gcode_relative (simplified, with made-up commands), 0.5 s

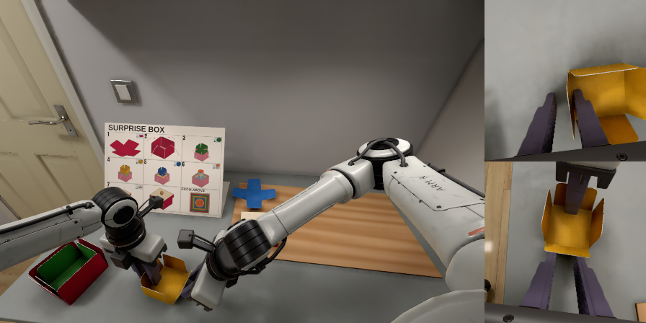R 405 -51 43, 37 36 -85, 70 -71 0, 26. L 492 33 13, 0 0 -100, -72 -69 0, 26. Base. Camera 146 -44 550, 72 -41 -56, -50 -87 0

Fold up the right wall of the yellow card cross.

T1 G91 G1 X37.3 Y36.0 Z-8.3 A2.8 B-2.5 C-0.3 S26.1
T2 G91 G1 X0.0 Y0.0 Z0.0 A0.0 B0.0 C0.0 S25.7
